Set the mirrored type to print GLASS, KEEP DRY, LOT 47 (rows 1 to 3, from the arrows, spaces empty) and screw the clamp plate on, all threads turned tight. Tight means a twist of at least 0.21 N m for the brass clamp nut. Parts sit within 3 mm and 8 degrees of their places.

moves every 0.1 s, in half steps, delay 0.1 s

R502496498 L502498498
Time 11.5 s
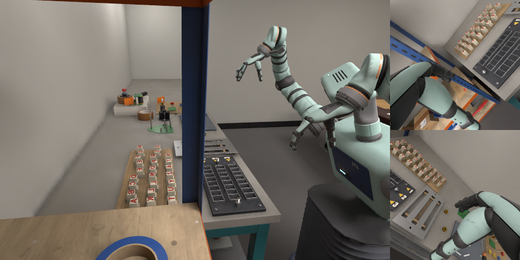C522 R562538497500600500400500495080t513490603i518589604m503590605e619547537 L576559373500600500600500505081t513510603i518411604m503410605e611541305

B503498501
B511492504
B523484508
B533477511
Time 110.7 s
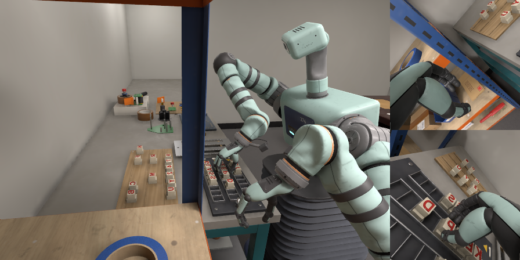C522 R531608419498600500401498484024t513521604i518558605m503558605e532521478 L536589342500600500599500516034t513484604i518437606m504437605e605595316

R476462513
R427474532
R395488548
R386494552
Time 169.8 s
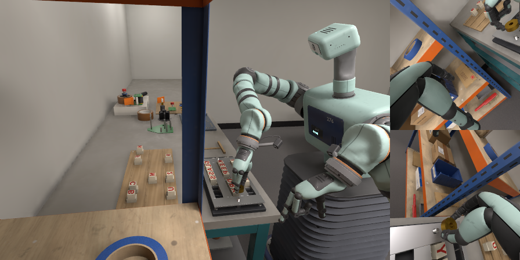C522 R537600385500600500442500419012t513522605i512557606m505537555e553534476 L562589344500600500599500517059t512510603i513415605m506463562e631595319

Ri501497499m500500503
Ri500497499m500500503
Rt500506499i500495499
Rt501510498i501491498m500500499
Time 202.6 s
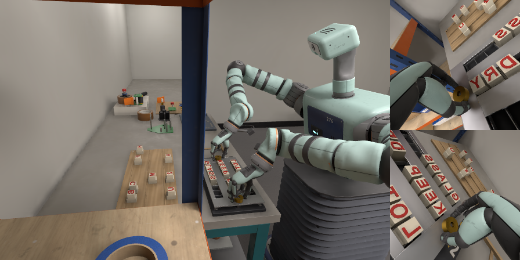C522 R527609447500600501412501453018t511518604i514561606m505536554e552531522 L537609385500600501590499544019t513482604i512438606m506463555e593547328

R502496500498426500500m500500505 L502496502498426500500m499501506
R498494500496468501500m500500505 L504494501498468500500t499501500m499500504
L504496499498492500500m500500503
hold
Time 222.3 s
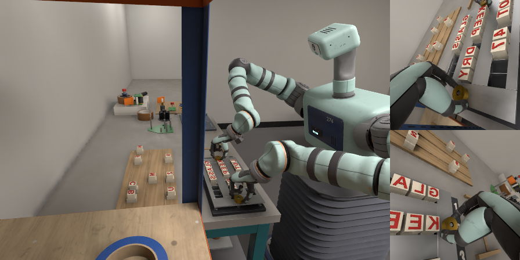C522 R527609447501600501408500538014t514522604i513559605m506537554e550528502 L537610385501600500591499458014t513478604i513440606m506463554e605549320

R502498500498398500500i500502500 L498498502500396502500i500499500
R502496500498398500500 L500496500500396500500
R502498500498398500500m500500504e520528583 L502496502500396500500t500502500i500500499m500500501e423474568
R502498502498400500500t499499500m500500505 L502496502498398500500i500501500m500501503
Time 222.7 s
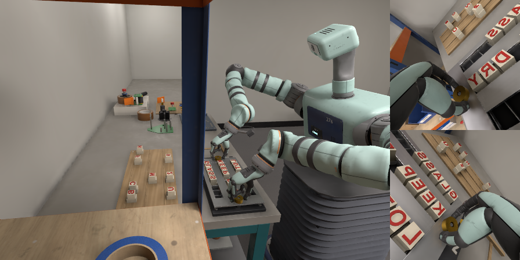C522 R527609447501600501407501464018t514518604i512561605m506537554e551536524 L537610385501600501594499533017t513480604i513438605m506463554e593548327

R502496502498432502500m500500505 L502496502498432500500m500501505
R500496500498472502500m500500504 L502496502498472500500m500500505
Rm499500503 L504498499m499500505
R503496497m499500503 Lt500501501
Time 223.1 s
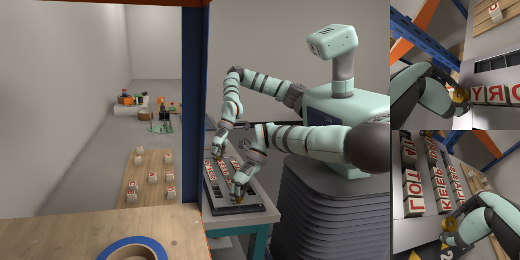C522 R527610447499600500436500423019t513517604i512562605m506536559e554538533 L537609385500600500567500574018t512482604i513439605m506464559e583542338

hold
Rm500500501 Lm500500501
hold
Ri500499500 L502498502
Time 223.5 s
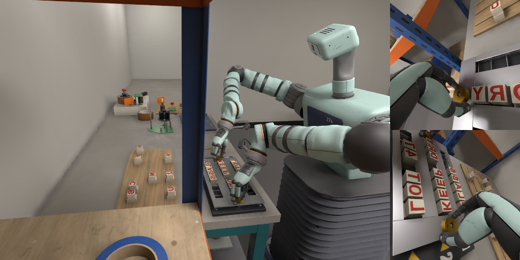C522 R527609447500600500436500423019t513517604i513562605m505536562e554538533 L537609385500600500567500575019t512483605i513439605m505464562e583542338

hold
hold
R502498500500494500500t499501500i500498500 L502496500500494500500t500497500i499502500
R502498500500486500500t499504500i500495500 L502496500500486500500i500502500
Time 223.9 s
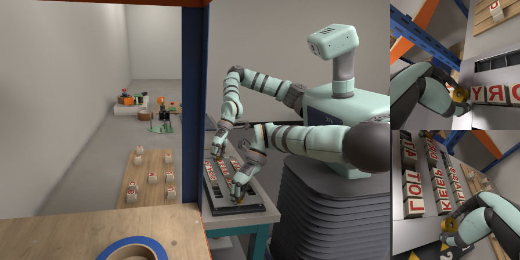C522 R527609447500600500436500423019t513517604i513561605m505536562e554538533 L537610385500600500567500575019t512483605i513439605m505464562e583542339

R502496500500484500500i500495500 L502496500500484500500t501488498i501511498m500500499
R504496501t500504500i500495500 Lt500497500i500503500m500500501
R504498501500532498500i500496499 L504498501500532500500t501492498i501508498m500499500
R504498501500574500500t502515496i503483495m500500499 L504498501500574500500t502481494i503519494m500500498
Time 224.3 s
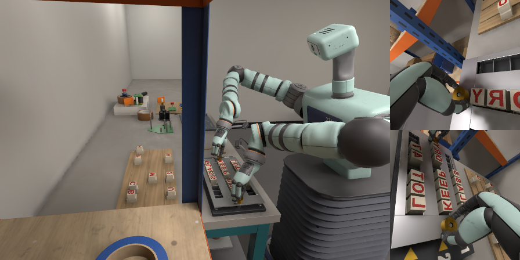C522 R527609447500600500443500418014t512521604i513558606m505536562e554537534 L537610385501600500560500580012t513478604i513442605m505464561e582541341

R502496498500596502500t503526490i505472488m500500497 L504496499502596500500t503473489i505528488
R502496498500604502500t503528489i505470487e478478419 L502496498502604500500t502475490i504527489m500500497
R502496500500608500500t503526490i504472488m500500497 L502496500502606502500m500500497
R502496500502608500500t503523492i505475490m500500497 L504496501502606502500t501478492i504524491
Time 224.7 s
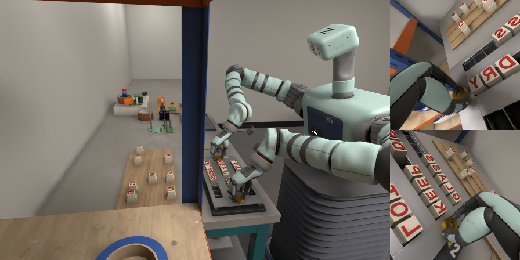C522 R527610447501600500405501470010t512523604i512556605m505536560e551535523 L537610385501600500596499527010t514476604i512443605m505464560e594548327

R503496503502606500500t503520493i504479492 L504498501502606500500t501481493i504521492m500500497
R503496503502602502500t502515496i503483495m500500497 L504498501502604498500t500484495i503519494
R503496503502572502500t501510497i502488497 L502496500502572500500t500488496i503515495m500500497
R504496501502532500500t501508498i500490497m500500497 L502496502502530502500t500489497i503515496
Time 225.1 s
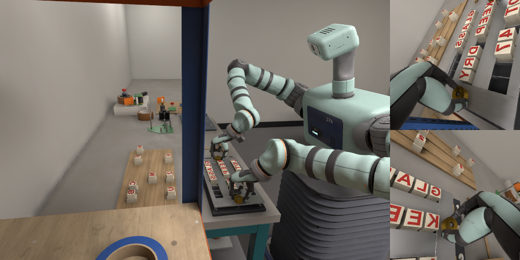C522 R527610447500600499411501546010t513523604i514556605m505536557e550527501 L537610385501600499587498450010t513475604i512442605m505463556e605549320

R503496503t501506499i500492498 Lt499490497i502514496m500500498
Rt501505499m500501498 Lt499487496i502516495m500499498
Rt501506499 Lt500484495i502519494
Rt501508498i501491498 Li503519494
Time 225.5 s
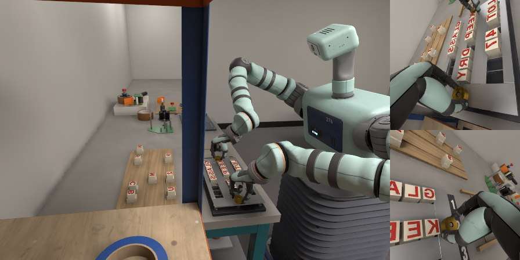C522 R527610447500600500419500558012t513522604i513557605m505537554e551526496 L537610385500600500579500439011t512476604i512443605m505463553e606550319

Ri501489497
Rt501509498 L504494501i503518494
Ri501488497
Rt501510497
hold
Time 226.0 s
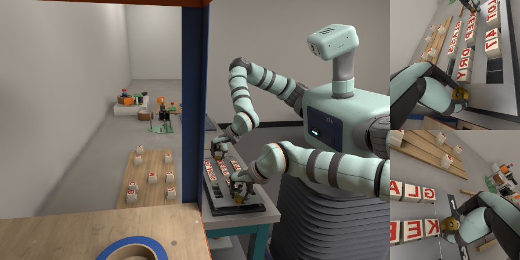C522 R527610447500600500419500558012t513522604i513556605m505537553e551526496 L537610385500600500580500439011t512476604i512443605m505462553e606550319

hold
R504496501500506500500t500506499i501492498 L502494502500506500500t500490497i502512497
Rt500501500i500498500e502496490 Lt500498500i500503500
R503496503500468500500t500499500i500501500 L504496501500470500500t500501500i500499500
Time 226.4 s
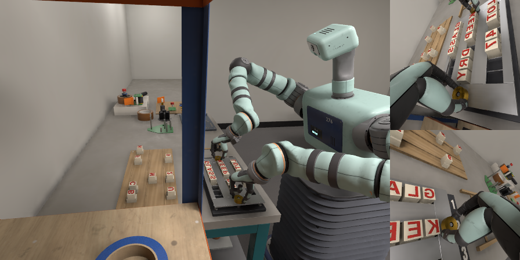C522 R527610447500600500420500559011t513523604i513557606m505537553e551526496 L537610385500600500579499438011t512476604i512443605m505462553e606550319

R503496503500426500500t500498500i500501500 L504496501500426500500t500501500i500498500
R503498503498404500500t500497500i500501500 L503496505498404500500t500502500i500499500
R502498502498398500500t500497500i501501500 L499496504498398502500t500503500i500499500e448496531
R500498502498398500500t500497500i501502499 L498496502500396502500t500503500
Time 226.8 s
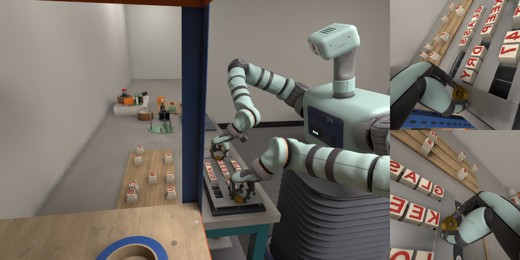C522 R527609447501600500402500518015t513521604i512560606m505537553e550529508 L538609385501600500597499477014t512477604i512439605m505462553e603549321

R502496500500398500500 L500496500500396502500
R502496500500398500500m500500501e519526578 L502496502498396500500t500503500m500501504
R502498500498402500500m500499504 L503496503498402500500m500500505
R500496502496436499500t500499500m500499506 L503496503498436502500m500500506
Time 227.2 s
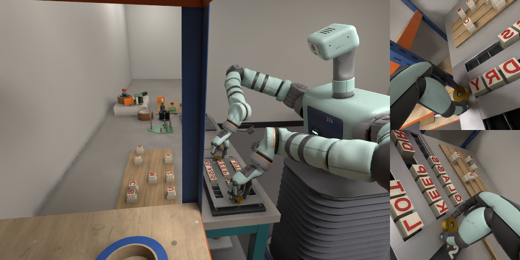C522 R527610447500600502417501444018t513518604i513562605m505537553e552537528 L537609385501600501585499553017t512480604i512439605m505463553e589546332

R500496500496476499500m500499506 Lm500500505
Ri500499500m500500505 Li501500500m500500502
Lm500500502
Rm500500502 Lm500500502
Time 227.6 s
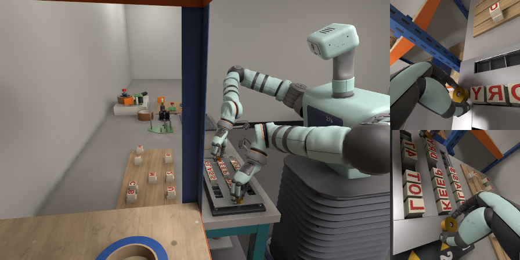C522 R527609447500600500436500423018t513518604i513562605m505536560e554537533 L537609385500600500567500574018t512482604i512438606m505463560e583543338

Lt501501500m500500503
R502498500500498500500t500504500i500497500m500500501 L502496500498496500500t501496500i500505500
R502498500500490500500 L502496500500490500500
R504498501500486500500i500496500 L502498500500486500500i500505500
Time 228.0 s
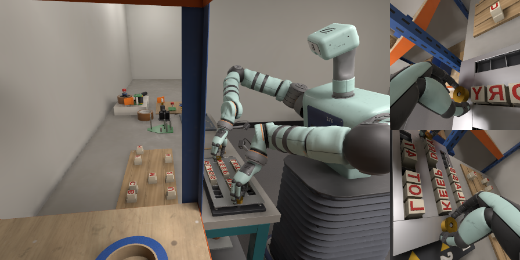C522 R527609447501600500437500423018t513518604i513561605m505536562e554538533 L537609385500600500566500575018t513482604i513439606m505463562e583542339

R504498501500484500500t500503500i500497500 L502498500500484500500t500499500i500504499
R502498500500506500500t500501500i500499500 L502498500500506500500t501489497i502514496m500500498
R502498500502554500500t501515496i502486496m500500499 L502498500500552498500t502479493i503522492m500500497
R502496498502590500500t503528489i504473489m500500497 L504498499500588498500t502475490i504527488
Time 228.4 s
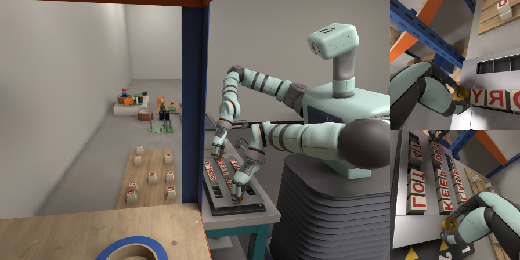C522 R527610447501600500441500420013t513521604i513558605m505536562e554538533 L537609385500600500562500578013t513478604i513442605m505463562e582542340

R502496498500604502500t505535483i506465482 L504496499502602500500m500500497
R502496500500606502500m500500497 L504496501502606500500t502476490i504528488m500500497
R502496500500608502500i506467483m500500497 L504496501502608500500e572512447
R502494500502608502500t504531486i505470486 L504496501502608500500t503477491i502526489m500500497
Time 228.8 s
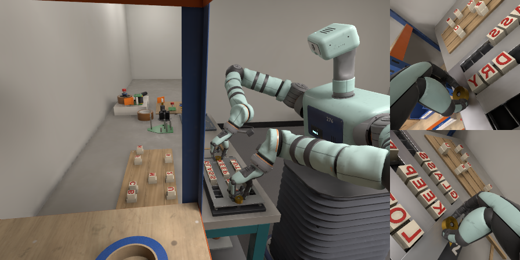C522 R527610447501600500402501479009t513524604i513556605m505536559e550535521 L537610385501600500598499518010t512476603i515444605m505463558e596549325

R502494502502604500500t503527488i504473488m500500497 L504498501502606500500t503480493i502524491
R502496502502590500500t502521492i503478492 L504496501502590502500t503483494i502521492m500500498
R502494502502552502500t502517494i502483494m500500497 L502496500503552503500t503484495i502520493m500500498
Rt503515496i501485496 Lt501487496i503517494m500500498
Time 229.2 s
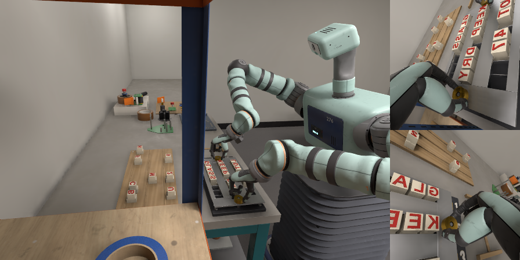C522 R527610447501600499414501552010t512524604i514556605m505536556e550528499 L537610385501600499584499445010t513476604i512443605m505463556e605549320

Rt502512497i502487497 Lt500489496i503516495m500500498
Rt501512497i501488497m500501499 L503496503t499489497i502515496m500499498
Rt501511497i501489497m500501499
R504496501t500510497i501491497 Lt500488497i503515496
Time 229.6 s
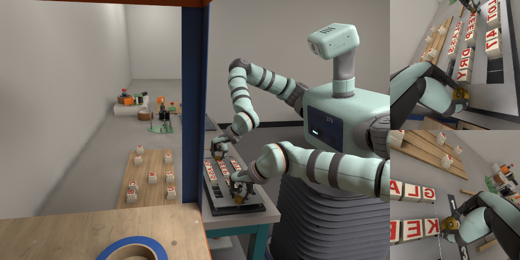C522 R527610447500600500418500558011t513523604i513556605m505536554e551527497 L537610385500600500579500439011t514476603i512443605m505463553e606550319

R504496501500506500500t501505499i501496499e503498486 L504496501500504500500t500495499i501507499
R503496503500512500500t500499500i500499500m500499501e507488479 L503496503500510500500t500501500i500500499m500501501
R503496503500482500500t500499500i500501500 L504496501498482500500i499499500
R502496500500436500500t500498500i500501500 L504498501498436498500t500502500i500499500
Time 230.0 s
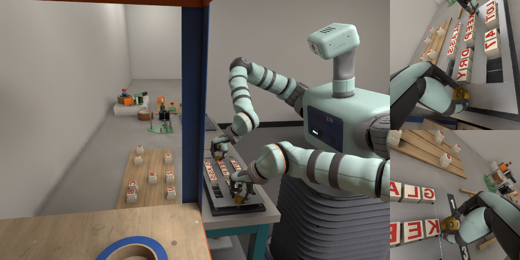C522 R527610447500600500421500561012t513522604i513558605m505537553e552525495 L537610385500600500577500437012t514477604i512442605m505462553e606550319

R502496502498408500500t500497500i500501500 L503496505498408500500t500503500i500499500
R503498505498400500500t500496500i500502500 L501496504498398502500
R502498502500398500500i500502500 L500498502500396502500i500500499
R502498500500396500500 L500496502500396502500e426488555
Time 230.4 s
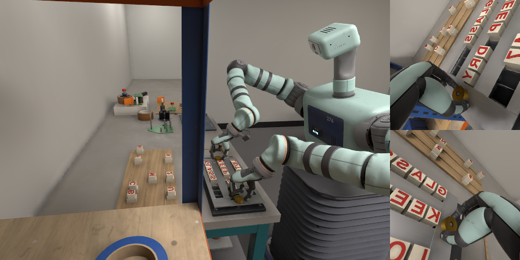C522 R527610447501600500400501505016t513520604i513560605m505536554e550531512 L537610385501600499600499491016t514479604i512439605m505463553e601549322

R502498500498396500500m500500502 L500496502500396500500t500502500m500500501
R502498502498398500500t500499500m500500505e520520566 L502496502498398500500m500500504
R502496502498424500500 L502496502498424500500i500500501m500500505
R502496500498466500500 L502496500498466500500t499502501m500501506
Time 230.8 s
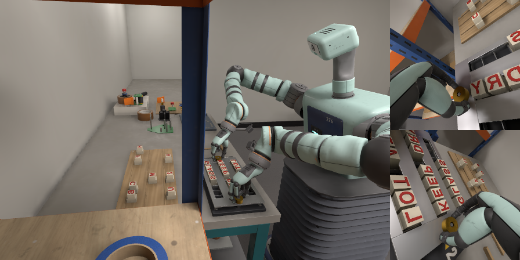C522 R527610447500600501425501434018t513518604i513562605m505536556e553537531 L537610385500600501577499563017t514481604i512439605m505463554e586545334

R502496498498492500500m500500503 Lm500500505
Rm500500503 L504496499500498500500m500500502
R502498498 Lm500500502
Lm500500502
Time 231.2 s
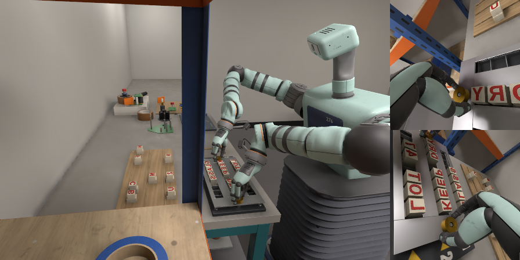C522 R527609447500600500436500423019t513517604i513562605m505536560e554537533 L537609385500600500567500575019t513483605i512439606m506464561e583543338

L502498500
hold
hold
L502498498
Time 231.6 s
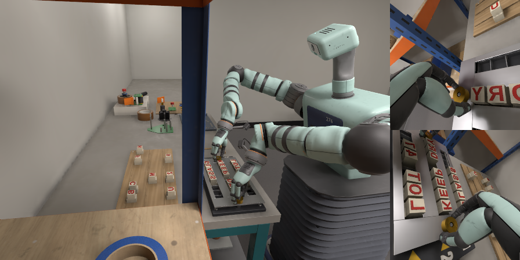C522 R527610447500600500436500423019t513517604i513562605m505536562e554537533 L537609385500600500567500575019t513483605i512439606m506464562e583543338

Rm500500501 L502500498
hold
Li501500500
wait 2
R502498500500494500500t500503500i500496500 L502496500500494500500t500496500i500505500
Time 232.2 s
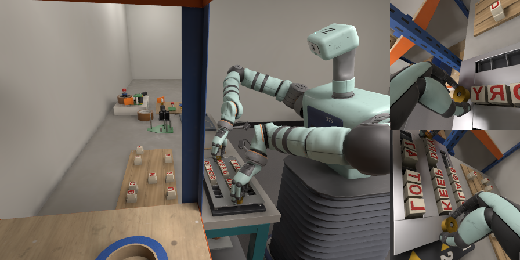C522 R527610447500600500436500423019t513517604i513562605m505536562e554537533 L537610385500600500567500575019t513483605i513439606m506464562e583543338

R502498500500486500500t500504500i500495500 L502496500500486500500t500495499i500505499
R502496500500484500500i500495500 L502498502500484500500t501482495i502517495m500500498
R502496500500492500500t499504500i500496500 L502498500500492500500t503470489i505529488m500500497
R504498501500534500500t500503500i501495499 L502496500500534500500t504464482i506535481
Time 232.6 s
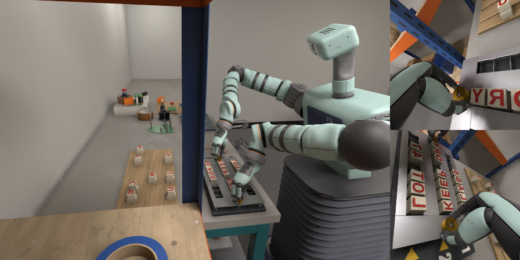C522 R527610447500600500443500418014t513521604i513558606m505536562e554537533 L537610385500600500560500580011t513478604i513444605m506464562e582542340

R504498501500578500500t501516495i503483494m500500498 L502496500500578500500m500500497
R502498498502600502500t503526489i504471487m500500497 L504496499502600500500t504467484i506533483m500500497
R502498498500606502500t503526489i504471487 L504496499502604500500t503471487i505530486
R502496500500608502500t504527489i503471487m500500497 L504498501500606500500t503475490i504526489m500500497
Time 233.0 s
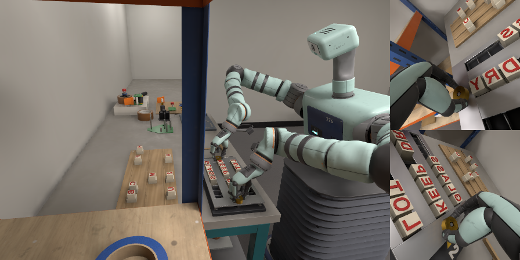C522 R527610447501600500408501462010t512523604i515556605m505536560e552536527 L537610385501600500594499535010t513476604i514444605m506463558e591548330

R502496500502608500500t506528488i503470486m500500497 L504498501500608500500t502480493i503522492
R502496502502606500500t506527489i503472487 L504498501502608498500t502485496i502517495m500500497e550494470
R503496503502602502500t505523491i503476490m500500497 L504498501502602498500t501490497i502513496
R503496503502570502500t504519494i503480493 L503498503504566501500t501493498i500511497m500500498
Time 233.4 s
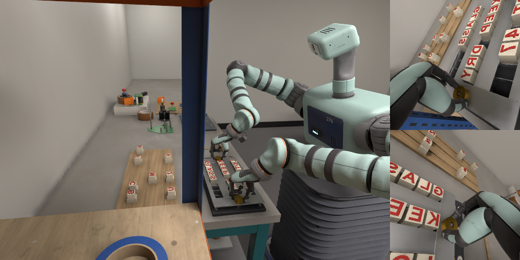C522 R527610447501600500408501539010t513523604i514555605m505536557e550530506 L537610385501600499590499457010t513476604i514443605m506463555e604549320

Rt502517495i502482494m500500497 L503498503504526501500t500494499i501510498m500499498
R503496503500506500500t501514496i502484495 Lt500492498i501511497
Rt501512497i501485496m500501498 Lt500486496i502517495
Rt500510497i502488497 Lt501488497i502515496
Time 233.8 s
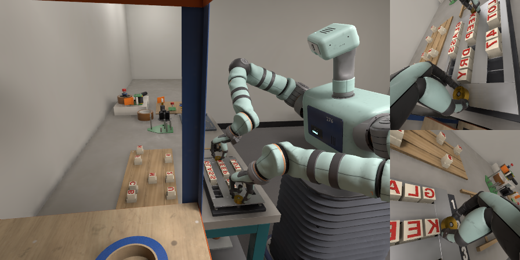C522 R527610447500600500419500558010t515523604i512556605m506536554e551527497 L537610385500600500579500439012t513477604i513443605m506463553e606549319

R504496501500504500500t500504499i501495499e503498488 L504496501500504500500t500495499i501506499
R504496501500508500500t499500500i500500499m500499501e506490485 L504496501500508500500t500501500i500499500
R504496501500476500500t500499500i500501500e499500514 L504498501498476498500t500502500i500499500
R502496502500432500500t500498500i500501500 L503498503498432498500t500503500i501498500
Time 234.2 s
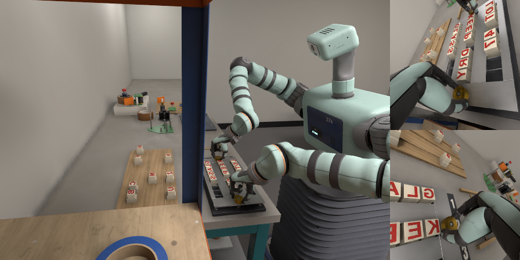C522 R527610447500600500419500559012t514522604i512558605m506537554e552525495 L537610385500600500579500439013t513477604i512441605m506462553e606550319

R502498502498408500500t500497500i500501500 L503498505498406500500t500503500
R502500502498400500500t500496500i500502500 L501498504500398500500t500504500i500498500
R500498502500398500500 L498500502500396502500i500499500
R502498500500398502500 L498498500498396502500t500502500
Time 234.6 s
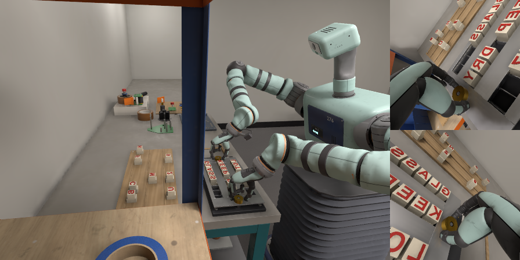C522 R527610447501600500400501494016t514519604i512561605m506536554e550531512 L537610385501600501600499503017t513480604i513439606m506462553e601549322

R502498500498398500500m500500502 L500498500498398500500
R502498502498398500500m500500503 L502498502498398500500e425468575
R502498502498428500500 L503498503498428500500i499499500
R500496500498468500500m500500502 L502498500498468500500
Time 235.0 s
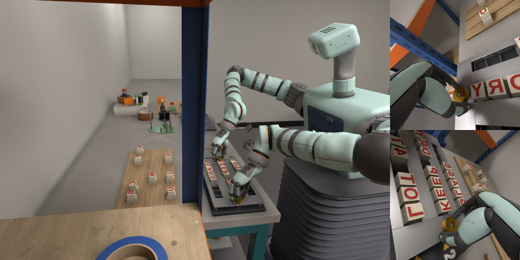C522 R527610447500600501431501428018t514518604i512561605m506536556e553537531 L537610385500600501572500570019t513482604i513438606m506462553e586545335

L503498497498492500500t500501500m500501502
Rt499499500m500500502
Rm500500503
Rm500501503 Li501500500
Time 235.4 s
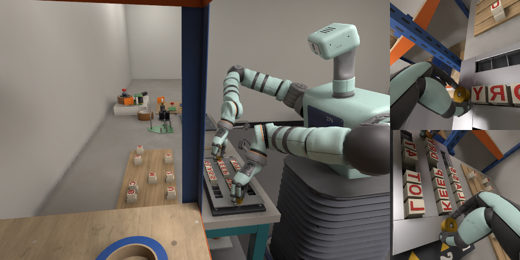C522 R527609447500600500436500423018t514518604i512561605m506536558e554537533 L537610385500600500566500575019t513482604i512438605m506463554e583543338

Rm500501503 L502496502
Rm500500502 L501498504
Rm500500502 Li500501500m500500502
Lm500500503
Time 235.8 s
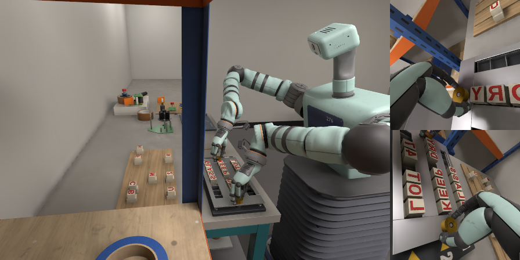C522 R527610447500600500436500423019t513517604i512561605m506536562e554537533 L537610385500600499567500575019t513482604i513438605m506463554e583543339

Lm500500503
hold
R502498500500498500500t499503501i500496500 L502496500500498500500t500497500i500504500m500500505
R502498500500492500500t499504501i500495500 L502496500500492500500t500496500i500505500
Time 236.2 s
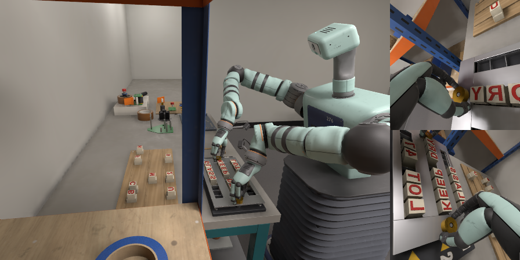C522 R527610447500600500436500423019t513517604i512561605m506536562e554537533 L537610385500600500566500575019t513482604i513438605m506464558e583543339

R502498500500486500500i500495500 L502496500500486500500i500505500
R504498501500484500500t500502500i501498500 L502496500500484500500t500497501i500502500
R504498501500500500500t501512497i502488497m500500499 L502498500500500500500t500496499i501507498
R504498501500544500500t502521493i504478493m500500497 L504498501502544500500t501484495i502518494m500500498
